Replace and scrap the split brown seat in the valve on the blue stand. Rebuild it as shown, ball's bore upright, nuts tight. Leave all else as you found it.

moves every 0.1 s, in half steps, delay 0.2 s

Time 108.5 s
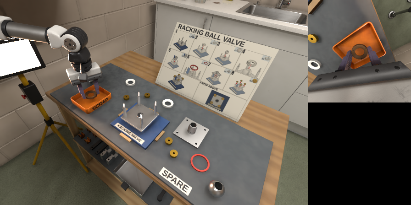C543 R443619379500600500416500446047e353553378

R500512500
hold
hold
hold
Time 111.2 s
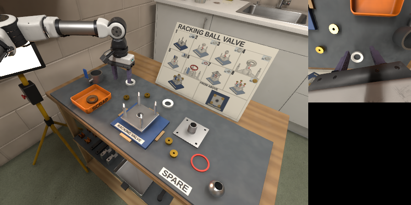C543 R474616408500600499409500542060e385559391

R510506512
hold
hold
hold
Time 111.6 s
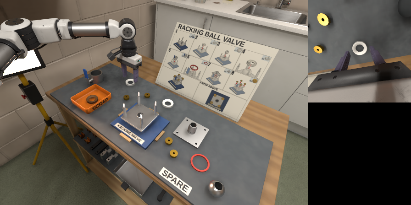C543 R481618414500600500421500561060e393561392

R500512500
R499524499
R499528499
R499522499
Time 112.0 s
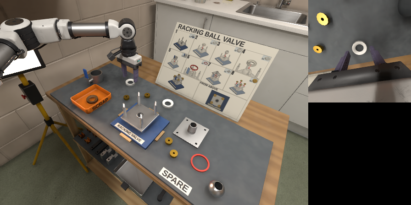C543 R481620414500600500420500561060e392562392

R500514500
hold
hold
hold
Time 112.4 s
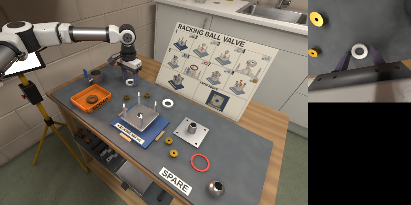C543 R480624414500600500420500560060e392564392

R500498500500500500483
hold
R500500500
hold
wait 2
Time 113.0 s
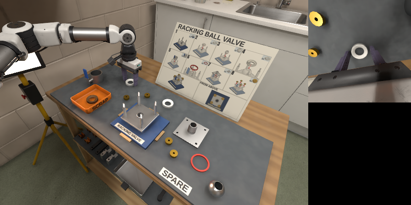C543 R480623414500600500420500560054e392564392

hold
R500500500499500501494
R501492496
R503478491500500500500
R506462479
